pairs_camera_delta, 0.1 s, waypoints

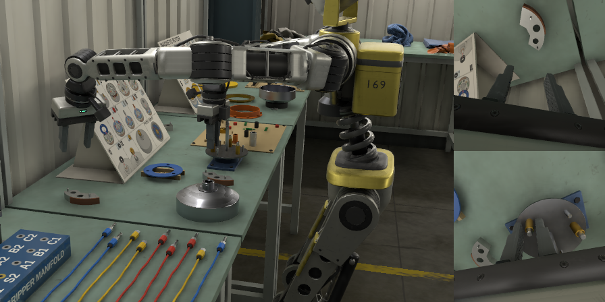R -40 -22 1703, -3 95 31, 43 -26 86, 20. L -356 -17 1395, -22 81 55, -81 16 -56, 48. Base. Camera 560, 3 -95 -31

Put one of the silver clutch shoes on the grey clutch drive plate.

R: position x=+1 y=-21 z=-7 rotation rx=-0.1 ry=+0.5 rz=+0.1 | L: position x=+0 y=-1 z=+0 rotation rx=+0.0 ry=+0.7 rz=+0.3 | base forward=+0 left=+0 turn_left=+0.0
